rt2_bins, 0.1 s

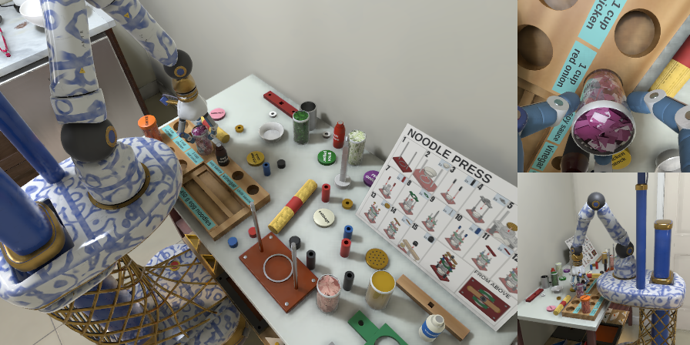R 343 76 103, 1 0 -100, 100 1 1, 49, tips 0 -33 146, 28 16 146, -28 16 146. Base. Camera 31 -720 878, 34 54 -77, 77 -63 -10

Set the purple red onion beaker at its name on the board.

0 129 128 136 128 128 128 164 128 127 128 129 129 128 127 129 128 128 128 128
